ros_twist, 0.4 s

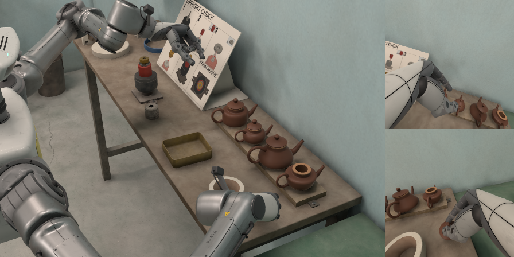R 601 -306 908, 31 61 -73, 91 -42 3, 2, tips 16 36 134, 17 61 135, 7 48 69, -11 44 61. L 612 79 1150, 35 -65 -67, -88 -47 0, 15, tips 15 -28 134, 16 -73 135, 7 -47 80, -11 -43 71. Base. Camera 81 -1075 1766, 34 76 -56, 91 -42 -3

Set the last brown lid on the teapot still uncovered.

right_twist: {linear: {x: 0.174, y: 0.054, z: 0.134}, angular: {x: -0.14, y: 0.09, z: -0.51}}
right_gripper: {position: 0.000}
right_thumb: {thumb_x: 0.000, thumb_y: 0.000, thumb_z: 0.000}
right_index: {index_x: 0.000, index_y: 0.000, index_z: 0.000}
right_middle: {middle_x: 0.000, middle_y: 0.002, middle_z: -0.003}
right_ring: {ring_x: 0.000, ring_y: 0.002, ring_z: -0.001}
left_twist: {linear: {x: 0.001, y: 0.000, z: -0.001}, angular: {x: 0.00, y: 0.00, z: 0.00}}
left_gripper: {position: 0.015}
left_thumb: {thumb_x: 0.000, thumb_y: 0.000, thumb_z: 0.000}
left_index: {index_x: 0.000, index_y: 0.000, index_z: 0.000}
left_middle: {middle_x: 0.000, middle_y: 0.000, middle_z: 0.000}
left_ring: {ring_x: 0.000, ring_y: 0.000, ring_z: 0.000}
cmd_vel: {linear: {x: 0.000, y: 0.000}, angular: {z: 0.000}}
